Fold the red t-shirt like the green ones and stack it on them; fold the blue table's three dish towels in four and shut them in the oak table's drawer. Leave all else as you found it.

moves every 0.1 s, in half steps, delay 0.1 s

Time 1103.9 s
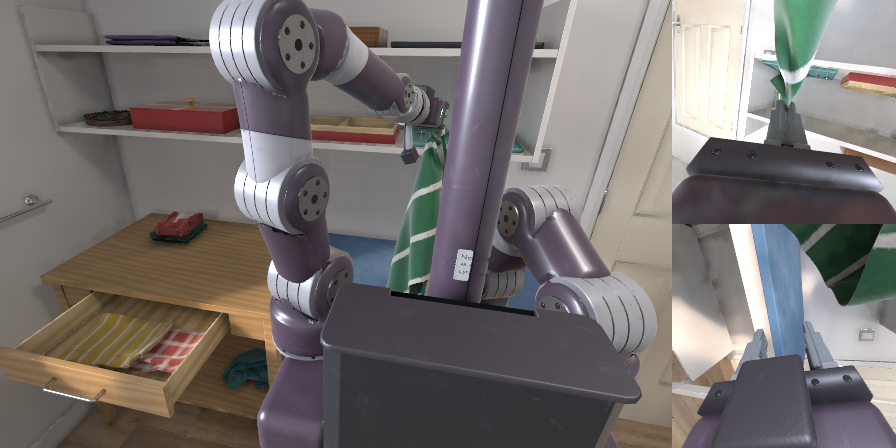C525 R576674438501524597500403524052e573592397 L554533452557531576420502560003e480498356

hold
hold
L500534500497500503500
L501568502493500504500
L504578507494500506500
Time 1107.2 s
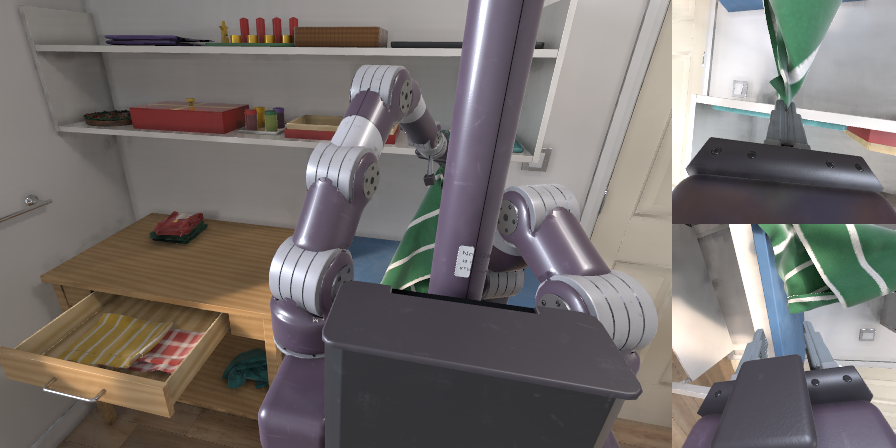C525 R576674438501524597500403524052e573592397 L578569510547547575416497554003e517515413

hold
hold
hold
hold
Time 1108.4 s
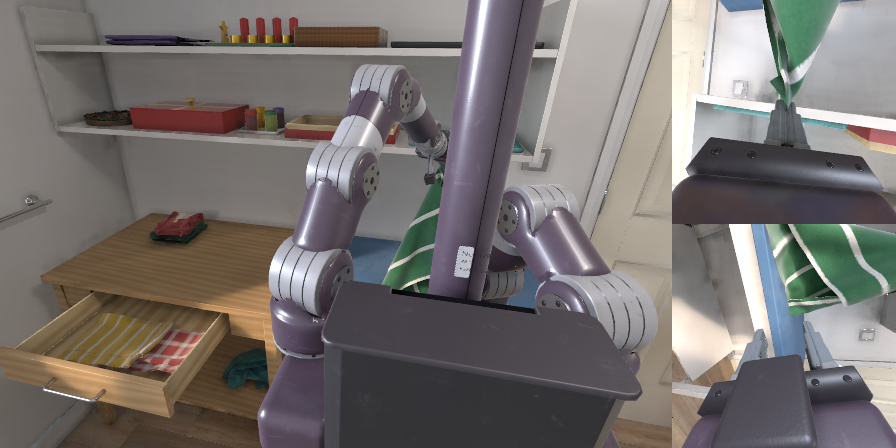C525 R576674438501524597500403524052e573592397 L578569510547547575416497554003e517515413

hold
hold
hold
hold
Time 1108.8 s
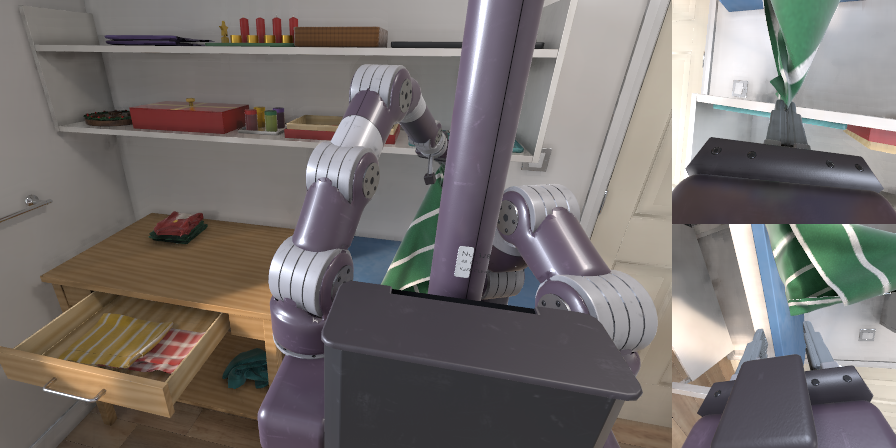C525 R576674438501524597500403524052e573592397 L578568510547547575416497554003e517515413

hold
hold
hold
hold
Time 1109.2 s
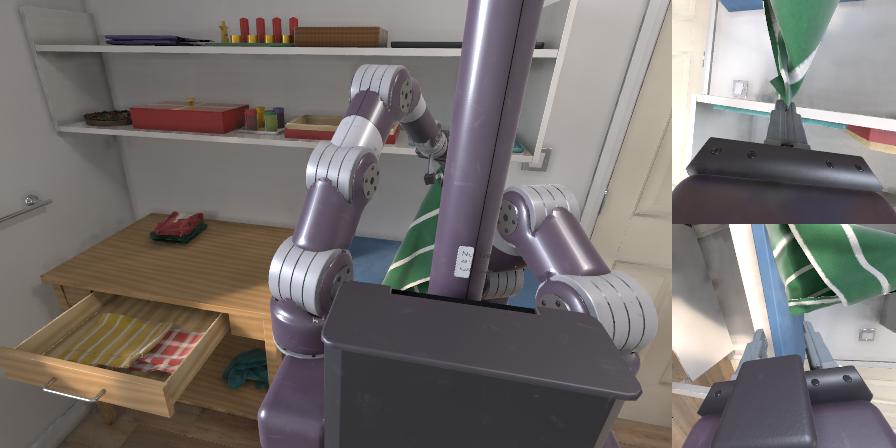C525 R576674438501524597500403524052e573592397 L578569510547547575416497554003e517515413

hold
hold
hold
hold
hold
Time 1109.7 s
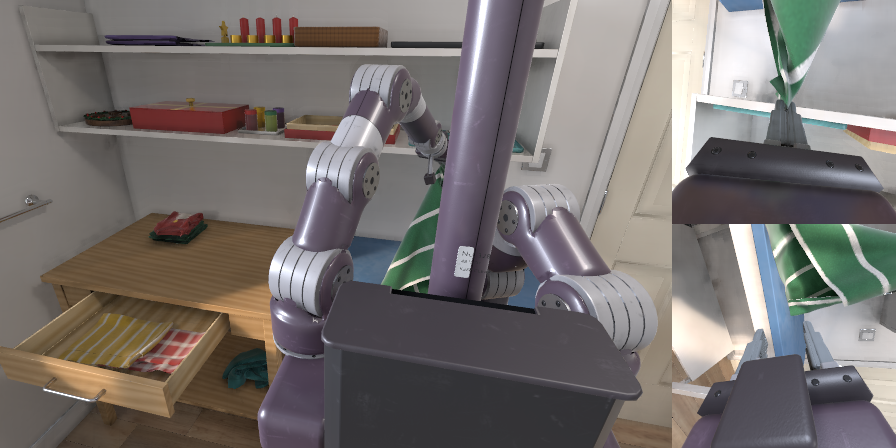C525 R576674438501524597500403524052e573592397 L578569510547547575416497554003e517515413

hold
hold
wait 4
R482512516502506499493 L498498501508502493500
R467526534504514499487 L499498498515508487500
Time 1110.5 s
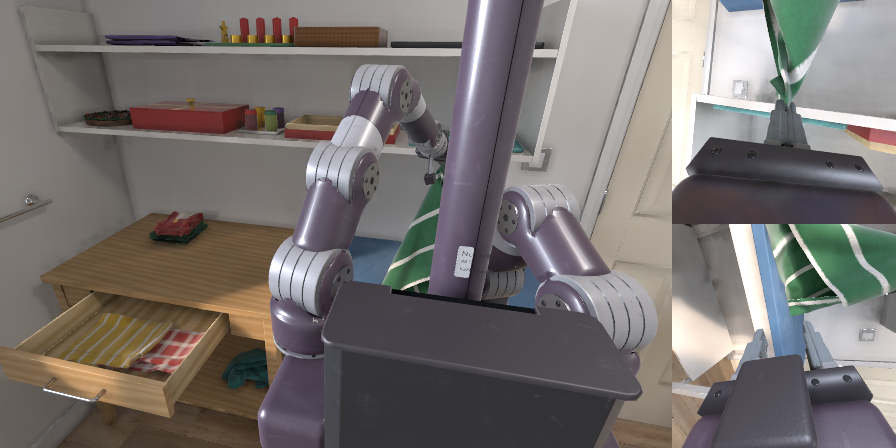C525 R576674438501524597500403524052e573592397 L578569510547547575416497554003e517515413

R456530541504518501500 L499500496518512484500
R457530537504516501500 L499500496517512482500
R471520522504510501500e454526502 L499498496511508488500
R489506506
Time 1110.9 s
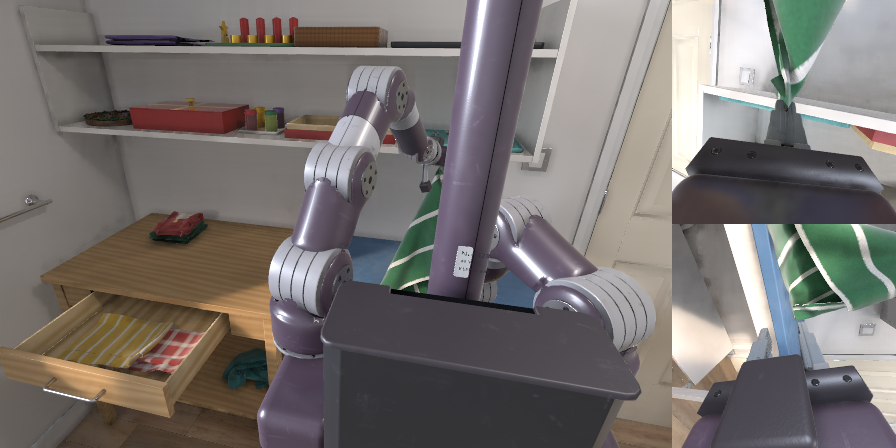C525 R570679446510521597502402521039e559599395 L578569510555535576419499559003e516516414

R496500501500502500493e483502518 L503498495502502499500e500502500
R484510516504508499500 L503496497508504493500e502500512
R469524529508512498500 L501500497515508487500
R474520523506510500500e473530494 L497500499512506490500e500506513
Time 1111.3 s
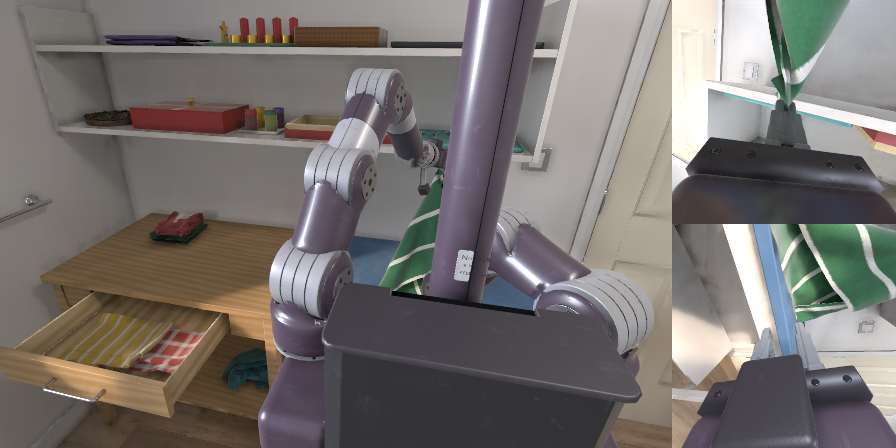C525 R567681448514519597503402519032e554603397 L578568510559529576421500561003e516516415

hold
hold
hold
hold
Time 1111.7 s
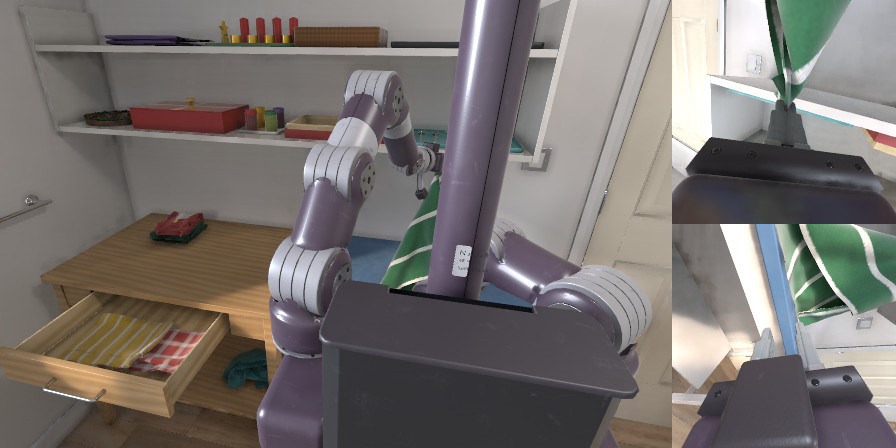C525 R563685452520515597503401515032e550607396 L578569510562521575423500564003e515517416

hold
hold
hold
hold
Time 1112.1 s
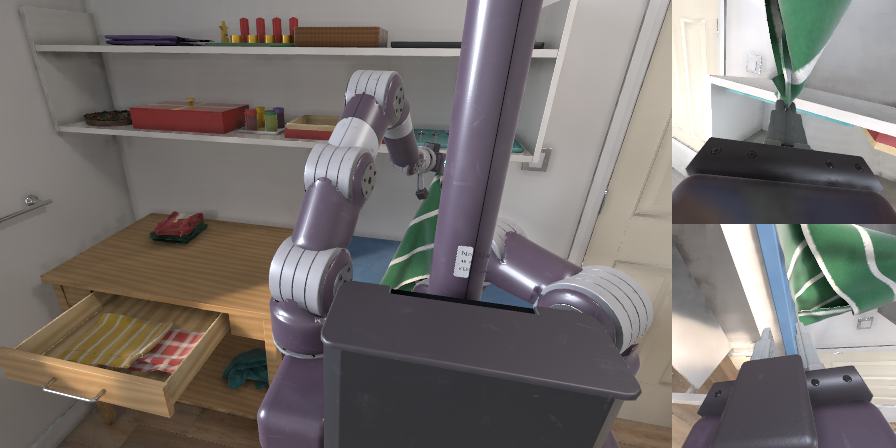C525 R563685452520516597503401515032e550607396 L578569510562521575423500564003e516517416

hold
hold
hold
Re496502508
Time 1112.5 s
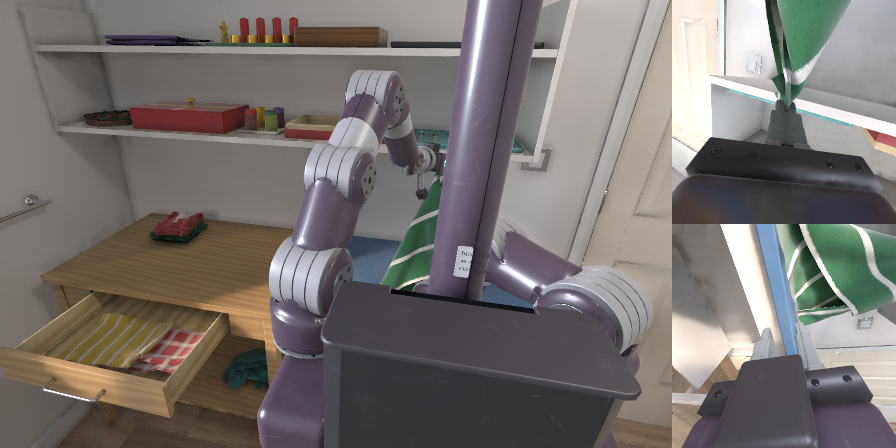C525 R563685452520516597503401515032e550607396 L578569510562521575423500564003e516517416

hold
R501498497e492502515 Le500502500
hold
hold
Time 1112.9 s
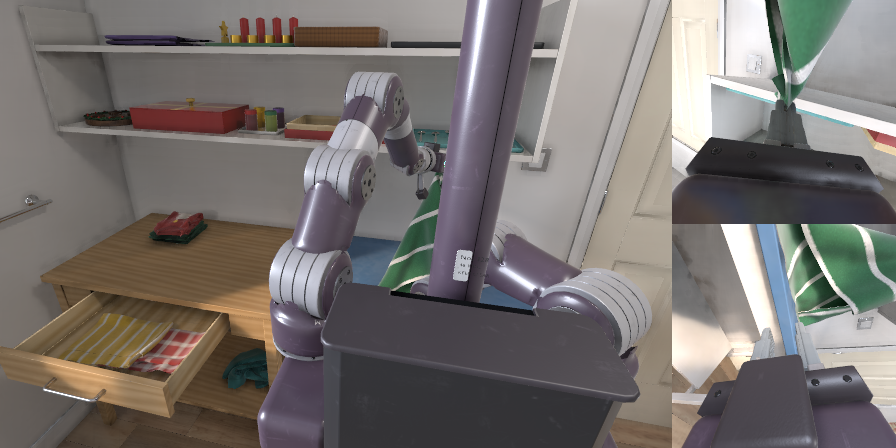C525 R563685452520516597503401515032e549607398 L578569510562521575423500564003e515518416

hold
hold
L503498497
L505498496 B500502500
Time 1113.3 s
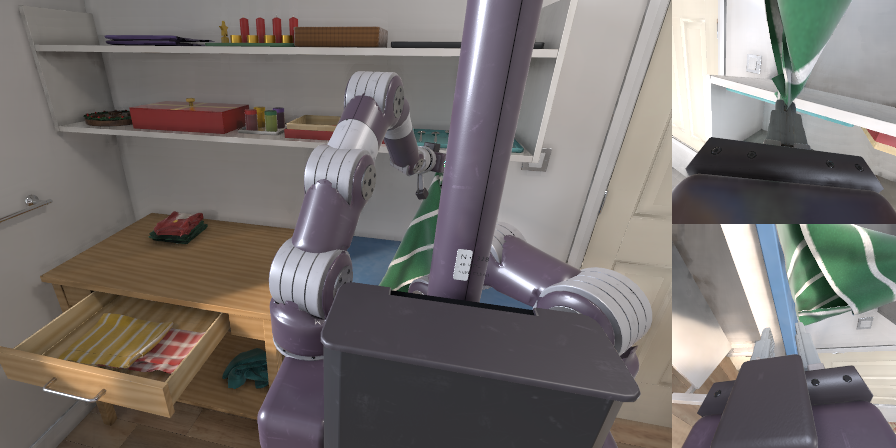C525 R563685452520516597503401515032e549607399 L578569510562521575423500564003e515518416

L509498495 B500504500
L511496494 B500506500
L511496494 B500507500
L515498493 B500509500
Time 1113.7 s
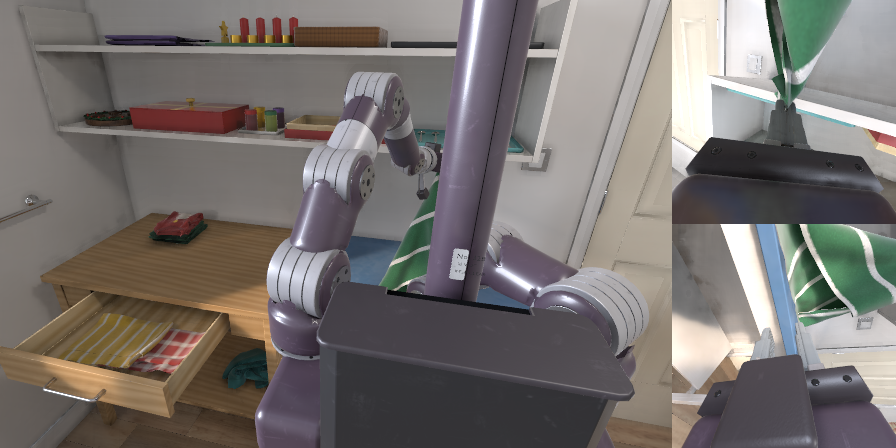C525 R562685452520516597503401515032e548607399 L578569510562521575423500564003e515518416

L520498491 B500510500
L522498491 B500511500
L524498490 B500513500
L528498489 B500514500
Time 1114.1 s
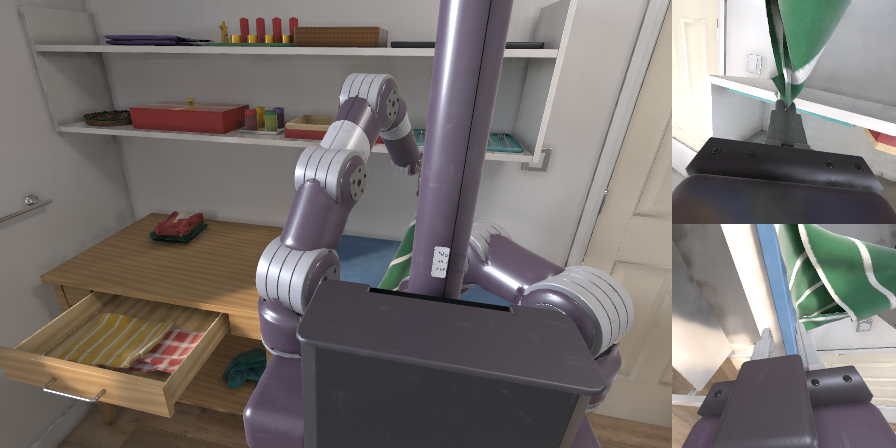C525 R557685453520516597503401515032e544607400 L578569510562521575423500563003e513519417

L529496491 B500515500
L529496491 B500515500
L532498488 B500516500
L532498488 B500516500
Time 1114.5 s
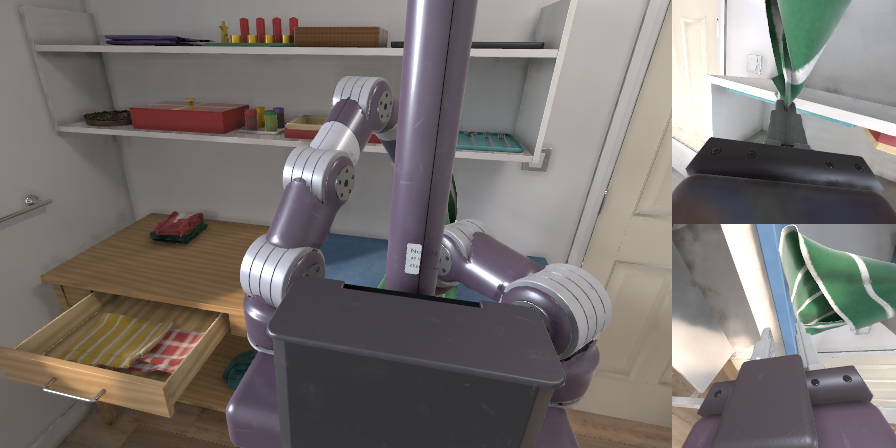C525 R551685455520516597503401515032e537607401 L578568510562521575423500563003e510520418

L532498488 B500517500
L531498490 B499517500
L532498488 B499516500
L530498488 B500516500
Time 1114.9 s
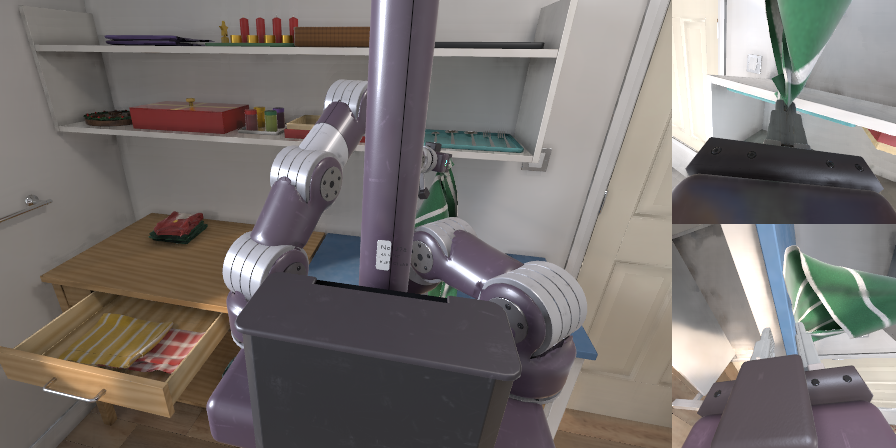C525 R544685456520516597503401515032e530607403 L578569510562521576423500563003e507521419

L532498488 B500516500
L529498491 B500515500
L527498492 B500514500
L526496490502502499500 B500513500
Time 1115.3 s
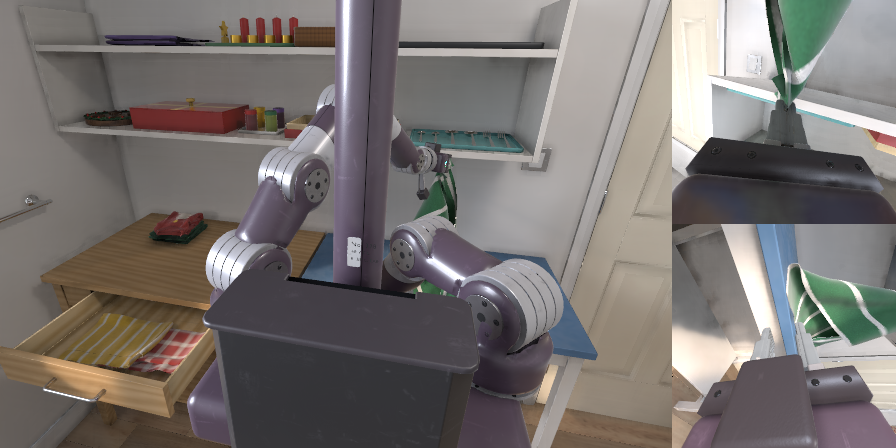C525 R538685458520516597503401515032e524607404 L578569510562521576423500563003e504523420

L524496490 B500512500
L522498491 B500510500
L518498492 B500509500
L515496493 B500508501
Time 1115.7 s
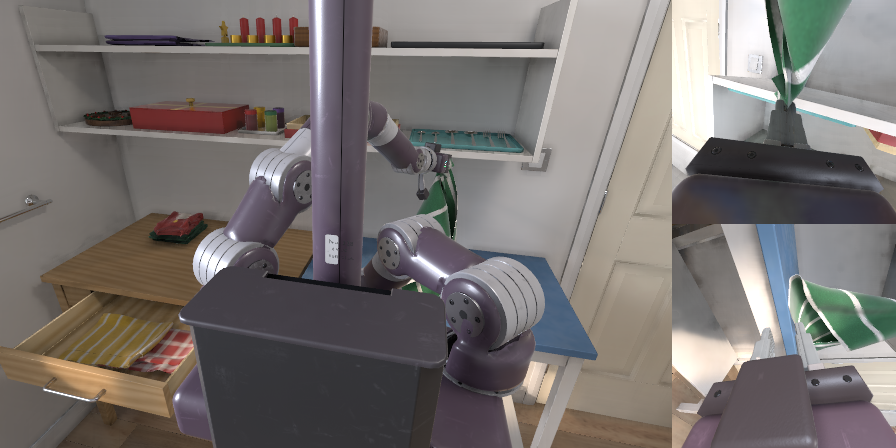C525 R533685459520516597503401515032e519607406 L578569510562521575423500564003e501525421

L513498494 B500506500
L509498495 B500504500
B500503500
L503498495500500500500
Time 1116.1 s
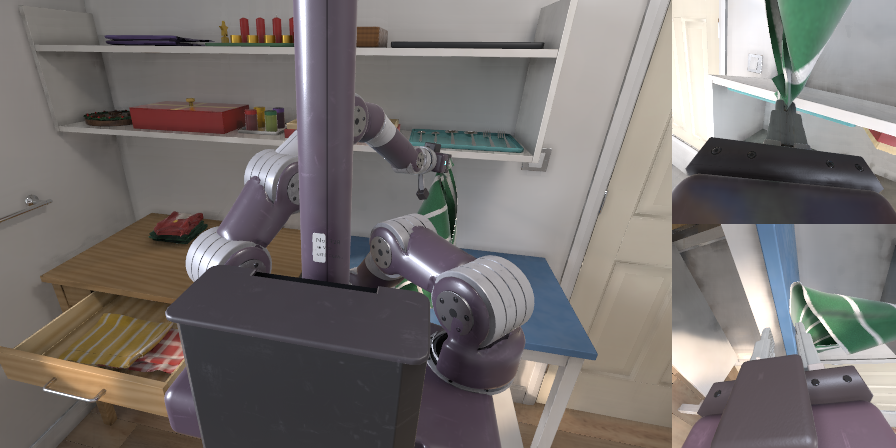C525 R530685460520516597503401515032e516607406 L578569510562521575423500564003e500526421

hold
hold
hold
hold
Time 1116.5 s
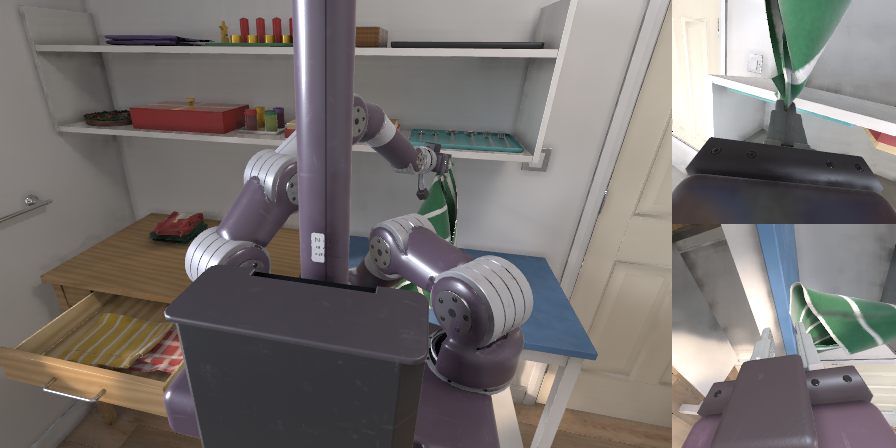C525 R530685460520516597503401515032e516607406 L578569510562521575423500564003e500526421

hold
hold
hold
R504498507490500501511 L499498496
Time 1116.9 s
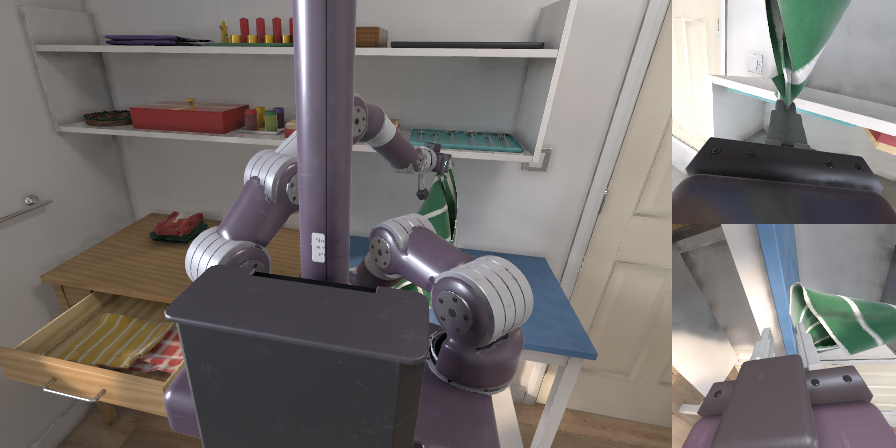C525 R530685460520516597503401515032e516607406 L578569510562521575423500564003e500526421

R509496514478500505522 L497500497
R512496519475500506500 L497502497
R513496521474500504510 L497502497
R511496522474500504500 L496500495
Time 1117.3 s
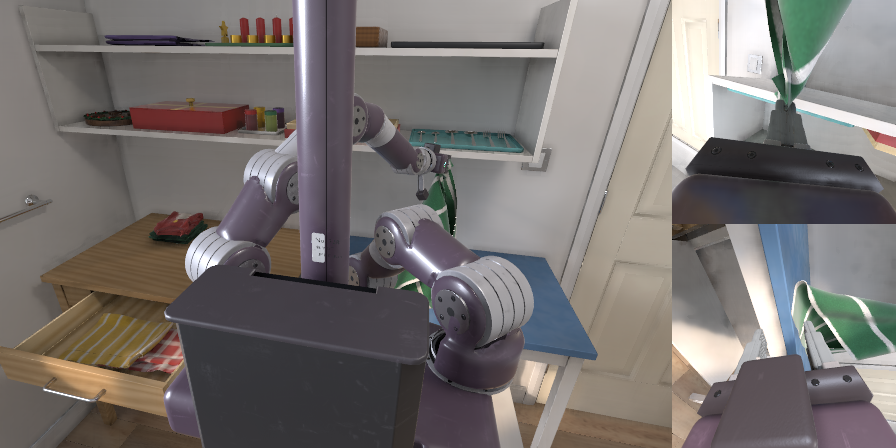C525 R531684462519528594506404528054e518599411 L578569510562521575423500564003e500526421

R509498522475500506507 L494500495
R509500529473500506500 L494502495
R509504535471500507507 L494504495
R511508541470500505500 L494504495
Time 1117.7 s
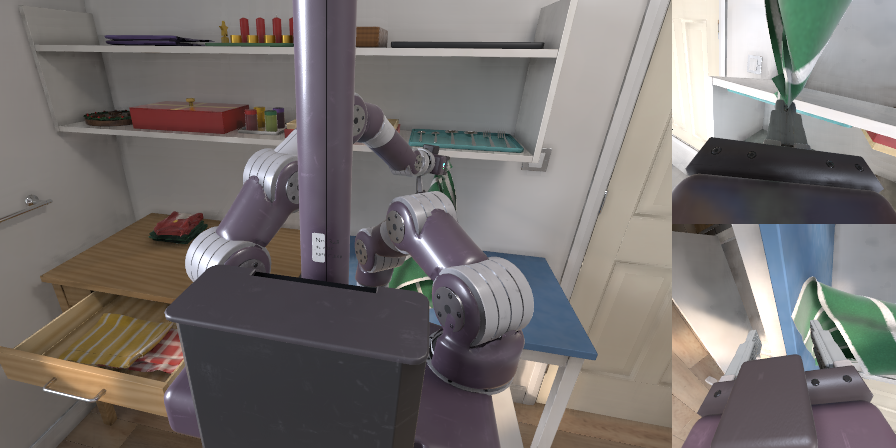C525 R533685468518547587509412546071e523588417 L577570509562521575423500564003e499526421

R511510541472500505506 L496504495
R508512531471500507500 L496504495
R505512522473500508500 L494504494
R503512510483500505500 L494504494
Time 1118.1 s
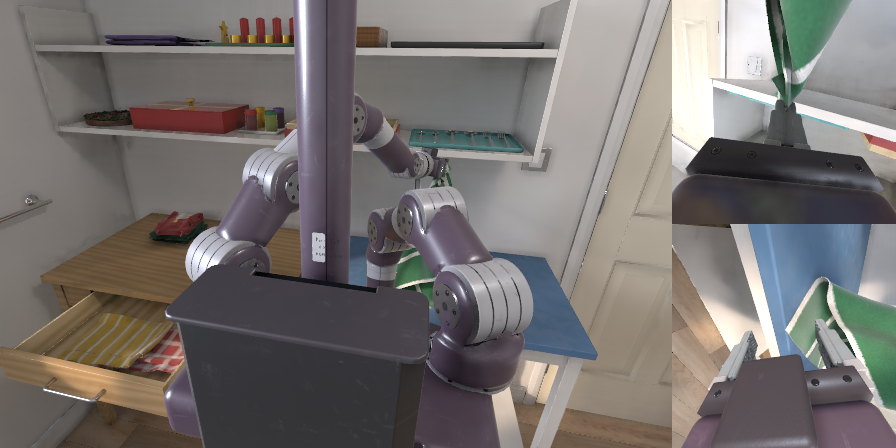C525 R535688476516565574513424564084e529581423 L576571509562521575423500564003e499526421

R500512500 L496504495
R499512498 L497502497
R499514498 L497502497
hold
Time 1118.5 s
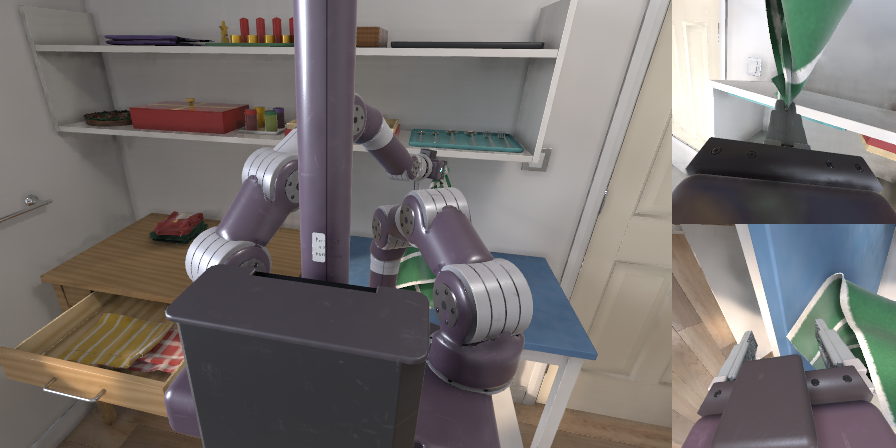C525 R536691478514571569514429569084e531581424 L575573508562521575423500564003e499526421

hold
hold
hold
hold
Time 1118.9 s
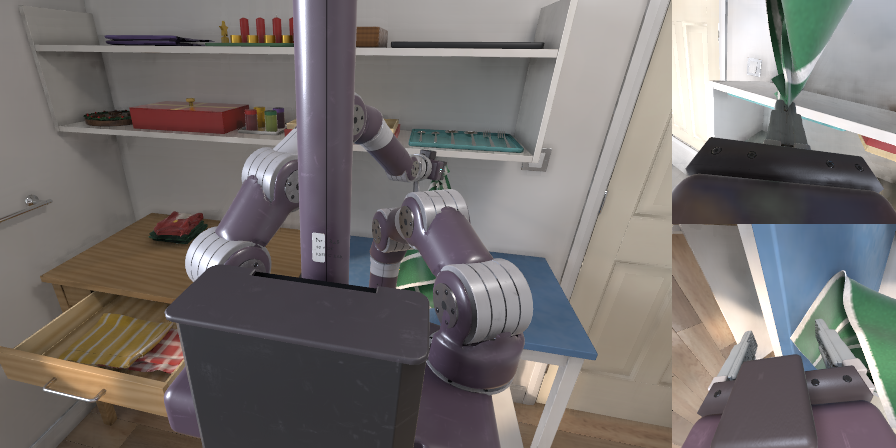C525 R536692478514570570514429569085e531583424 L575573508562521575423500564003e499526421

hold
R499504498
hold
R499504498
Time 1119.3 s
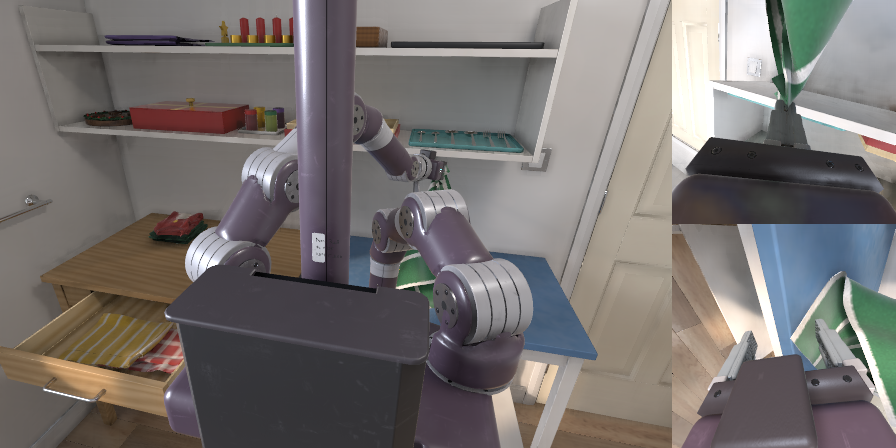C525 R536692478514570570514429569085e531583424 L575573508562521575423500564003e499526421

hold
hold
hold
hold
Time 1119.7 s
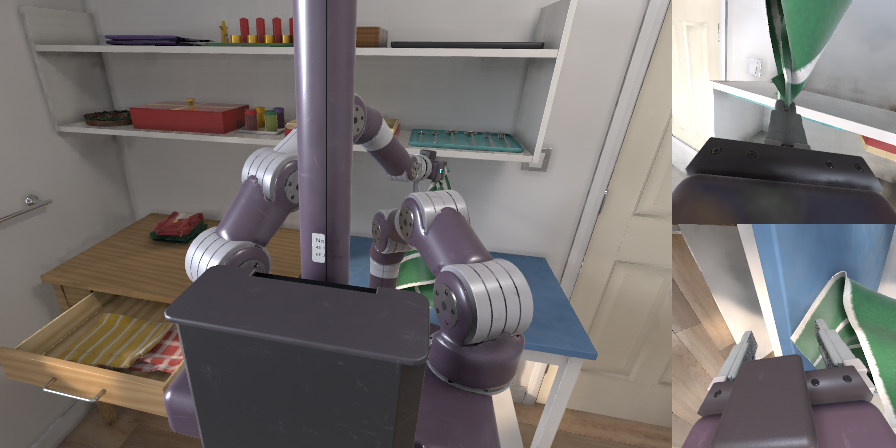C525 R536692478514570570514428568085e531583424 L575573508562521575423500564003e499526421

R497504482 L496504493
R492504469 L492512488
R491504465 L491512484
R492504467 L493510485
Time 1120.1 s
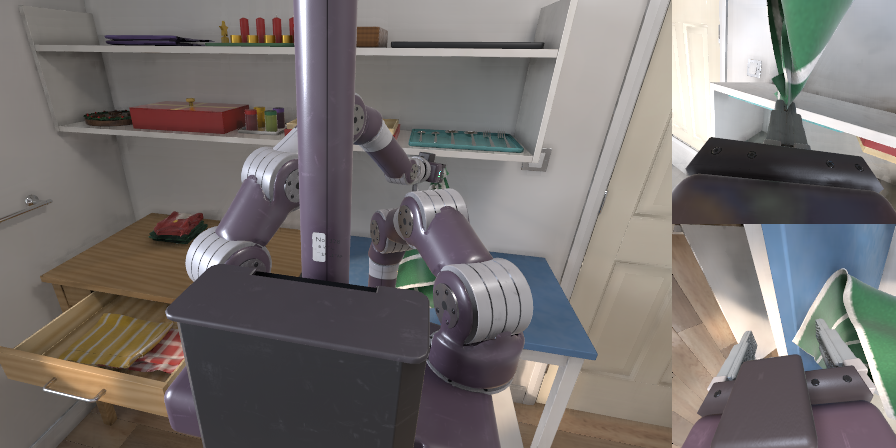C525 R535692475514570570515428568086e530583423 L574575507562521575423500564003e499525421

R495504470 L494508487
R497504476 L495506491
R497504484 L498504494
R498502488497500499497 L499502496
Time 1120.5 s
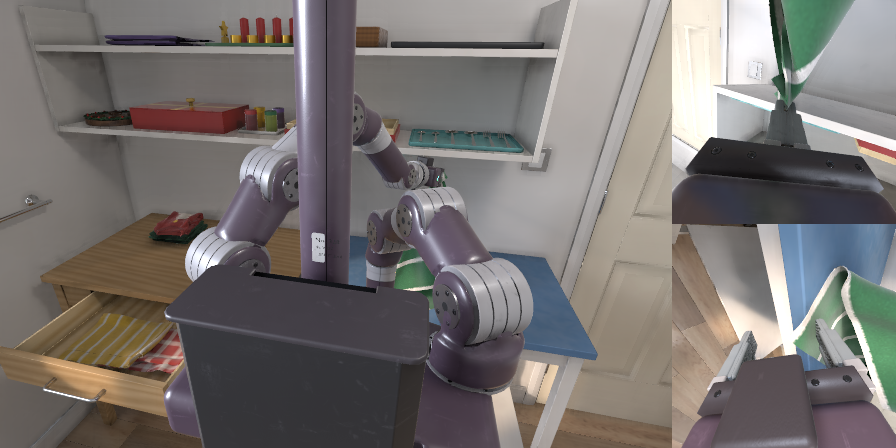C525 R534692471514570570514428568086e528582422 L573577505562521576423500564003e499525420

R500490492504500499500 L499500496
R498480494511500496493
R497474497522500495500
R496480493525500494494
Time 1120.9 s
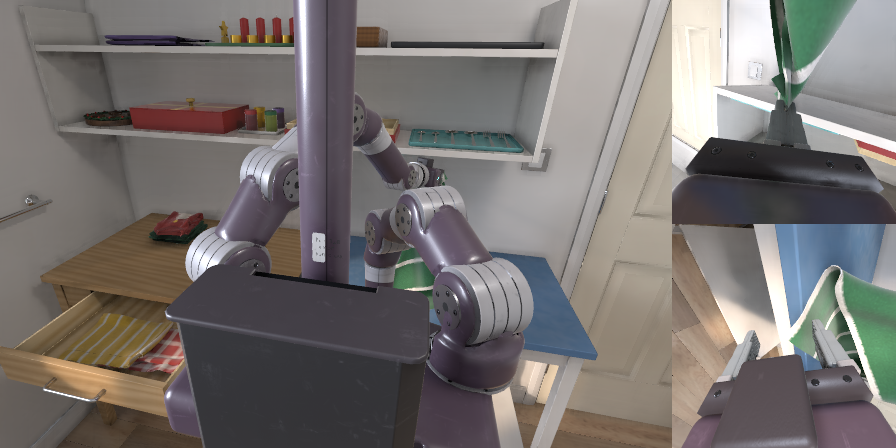C525 R534689470515565574513424564076e527582421 L573577505562521575423500564003e499525420

R493486490525500494500
R492488488525500494494
R492492488527500494500
R491492492528500495494
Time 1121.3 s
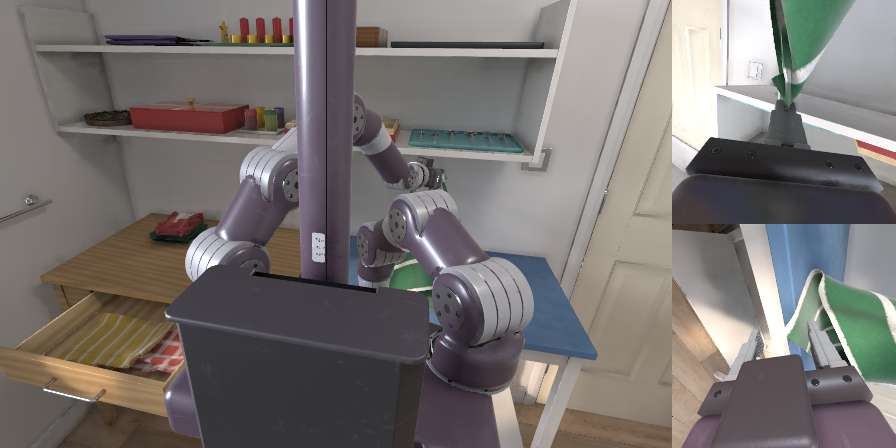C525 R533686468517550585510413549064e523587418 L573577505562521575423500564003e499525420

R494494494526500496500
R497496497523500495494
R497498499523500495500
R496498501523500495494
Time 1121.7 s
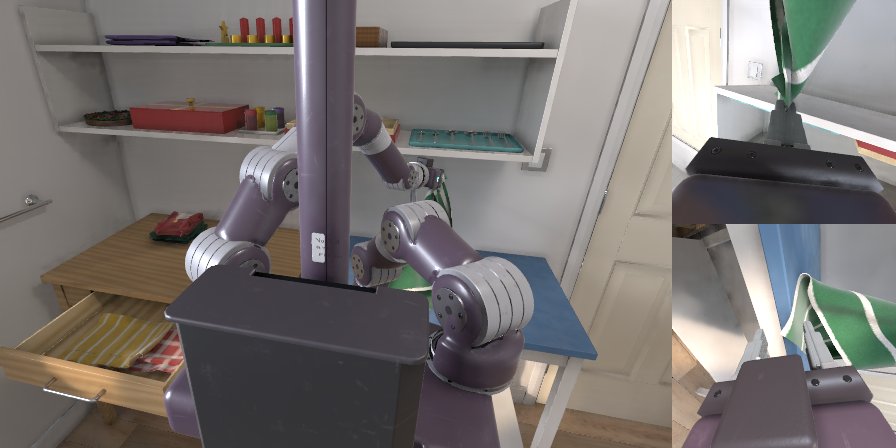C525 R532686467519532593507405532052e520597414 L573577505562521575423500564003e499525420

R497496503523500495500
R499496503522500495500
R500498500514500498500
hold
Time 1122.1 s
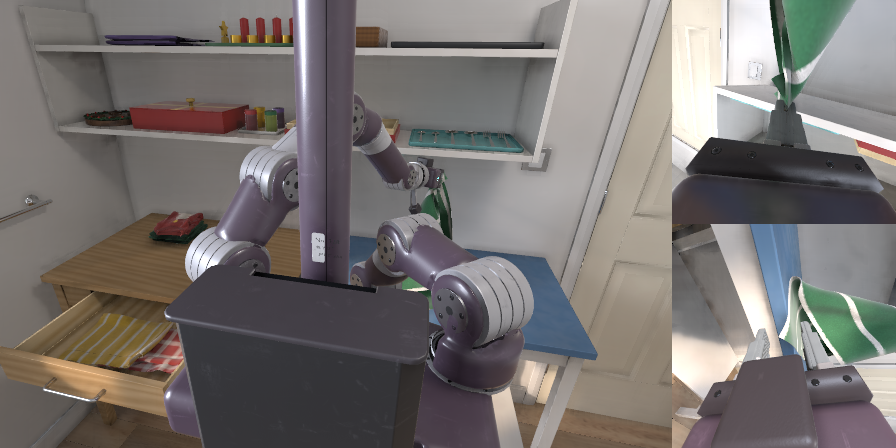C525 R531686468520517597503401516046e520606411 L573577505562521575423500564003e499525420

hold
hold
hold
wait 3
R504498507500500500497
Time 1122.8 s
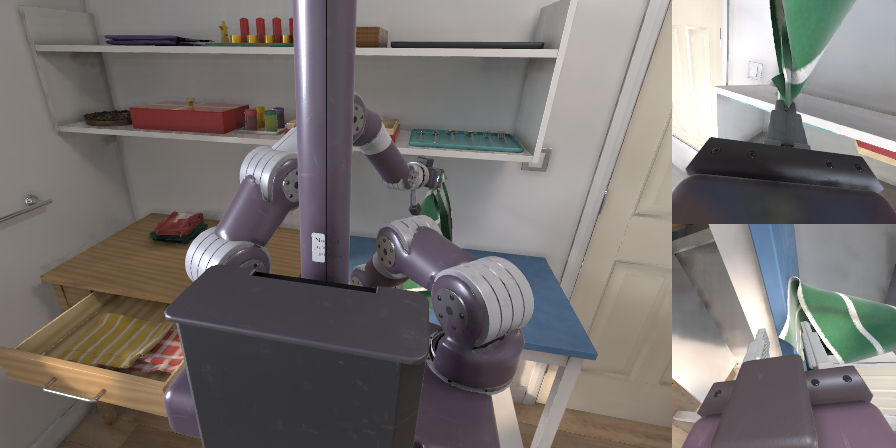C525 R531685468520516597504401515046e520607410 L573577505562521575423500564003e499525420

R509498516499500498493
R509498516
R505498509500500500493
R501494504
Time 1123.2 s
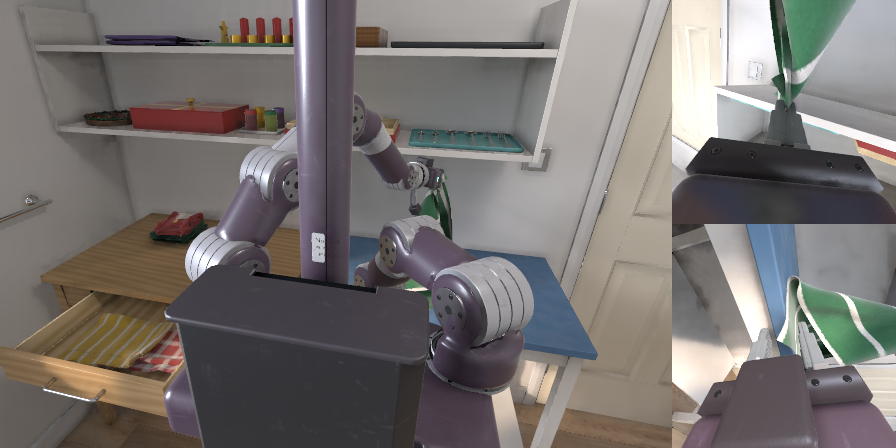C525 R533685471520516597503401515039e522607412 L573577505562521575423500564003e499525420

R500492500500500500494
R499490498
R499490496500500500486
R499492498
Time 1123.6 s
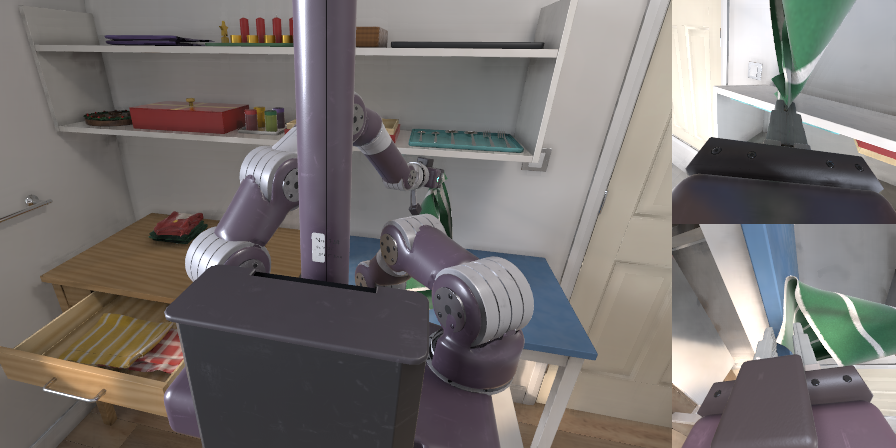C525 R533685472520516597503401516026e523606412 L573577505562521575423500564003e499525420

R500498500500500500487
hold
R500500500
hold
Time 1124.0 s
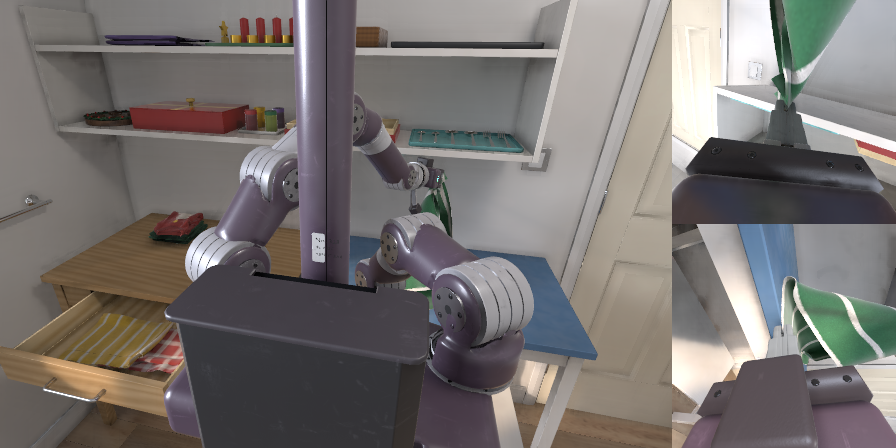C525 R533684472520516597503401516002e522606412 L573577505562521575423500564003e499525420

hold
hold
R515476493494498502500 L466498500502498506500
R532452488488494502500 L436498503504496511500
R539442484487492500500 L424498505503496516500
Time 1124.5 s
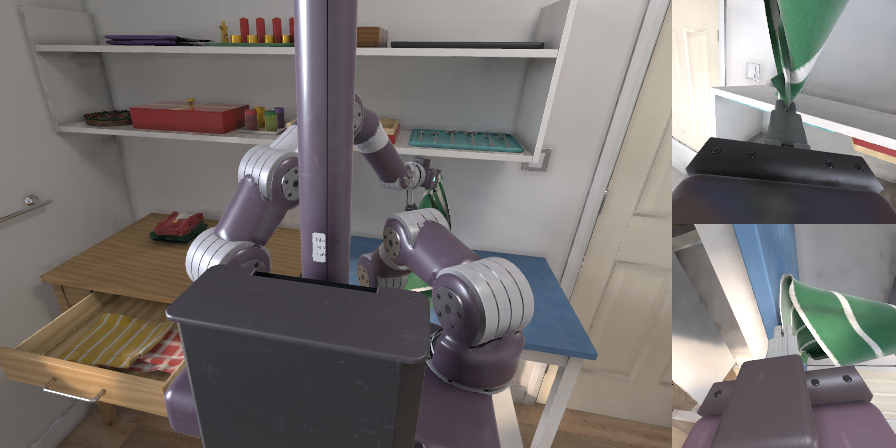C525 R535681471518519596504402519002e523603414 L569577505561522576422497563003e497524420

R541444483487492500500 L424500505503496516500
R541444483488490502500 L425502503503496516500
R539444484490490501500 L427502500503496516500
R539446484490490503500 L427502500503496518500
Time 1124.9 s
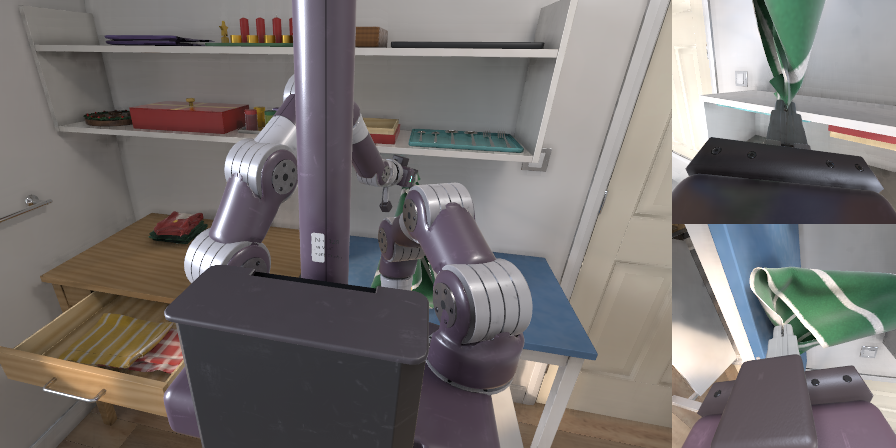C525 R543669468511529595503404529002e534585419 L553578506556527578422487561003e490518419

R538448482490492503500 L426502498503496518500
R538448482492496500500 L425506496504496520500
R538450480494502500500 L425508496507496521500
R538450480494506500500 L425510494507496523500
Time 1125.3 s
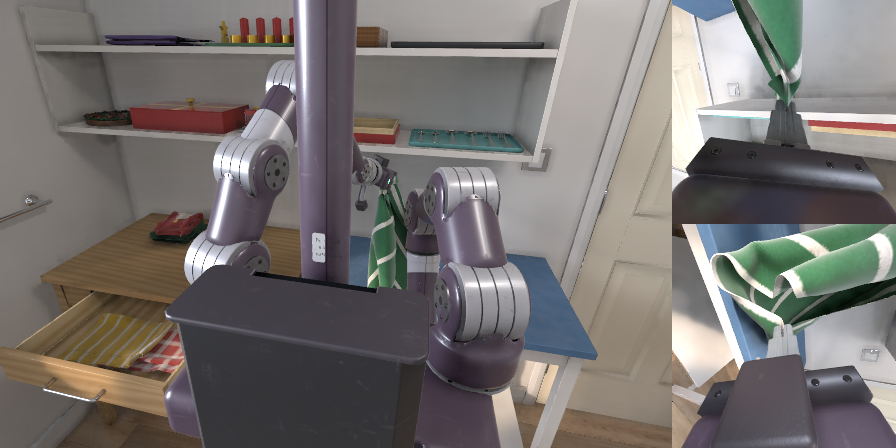C525 R551658464507536593503407536002e546571419 L537579505550531581423475558003e483514417

R535450478493508498500 L424512490508496525500
R535450477493508498500 L425514488508496525500
R536452476492508500500 L427518487508498525500
R536452476492508500500 L426520485508498525500
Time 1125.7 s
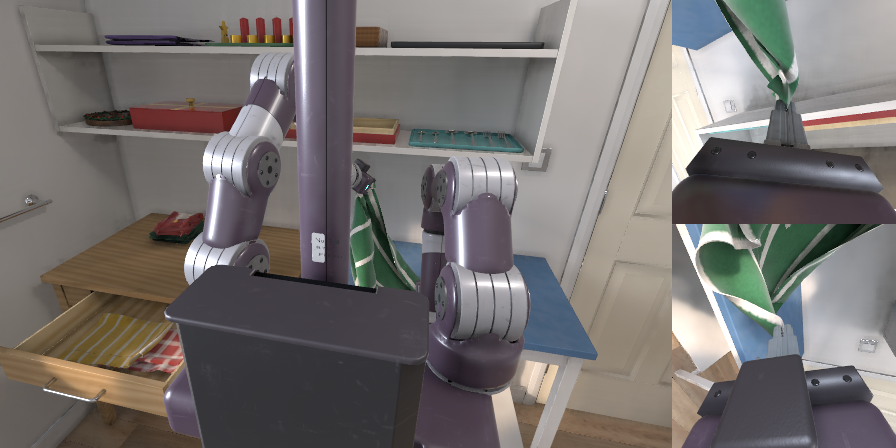C525 R559648459512541590504409541002e552557416 L521582503543535583427459555003e477511415

R535454477494508500500 L426520484508496525500
R535454478494508500500 L427522481505496523500
R535452478492508500500 L428524479505496523500
R533452479492508500500 L430522478506496525500
